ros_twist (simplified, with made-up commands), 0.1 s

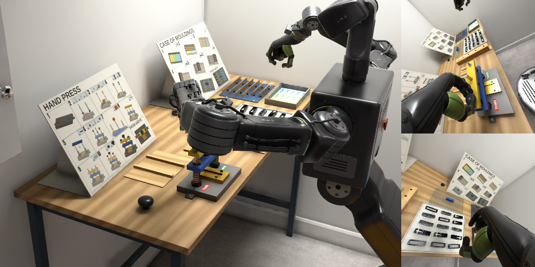R 345 -422 234, 0 0 -100, 94 -34 0, 15, tips 17 26 106, 17 68 108, 7 44 74, -10 40 66, -21 39 60. L 404 137 155, 0 0 -100, -30 95 0, 22, tips 16 -28 124, 24 -66 125, 6 -65 125, -10 -41 57, -22 -41 51. Base. Camera -162 1338 828, 38 -82 -43, -90 -43 2

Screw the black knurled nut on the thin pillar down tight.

right_twist: {linear: {x: 0.003, y: -0.002, z: -0.002}, angular: {x: 0.00, y: 0.00, z: 0.00}}
right_gripper: {position: 0.015}
right_thumb: {thumb_x: 0.000, thumb_y: 0.000, thumb_z: 0.000}
right_index: {index_x: 0.000, index_y: 0.000, index_z: 0.000}
right_middle: {middle_x: 0.000, middle_y: 0.000, middle_z: 0.000}
right_ring: {ring_x: 0.000, ring_y: 0.000, ring_z: 0.000}
right_little: {little_x: 0.000, little_y: 0.000, little_z: 0.000}
left_twist: {linear: {x: 0.000, y: 0.000, z: 0.000}, angular: {x: -0.04, y: 0.00, z: -1.75}}
left_gripper: {position: 0.007}
left_thumb: {thumb_x: 0.000, thumb_y: 0.000, thumb_z: 0.000}
left_index: {index_x: 0.000, index_y: 0.000, index_z: 0.000}
left_middle: {middle_x: 0.000, middle_y: 0.000, middle_z: 0.000}
left_ring: {ring_x: 0.000, ring_y: 0.000, ring_z: 0.000}
left_little: {little_x: 0.000, little_y: 0.000, little_z: 0.000}
cmd_vel: {linear: {x: 0.000, y: 0.000}, angular: {z: 0.00}}
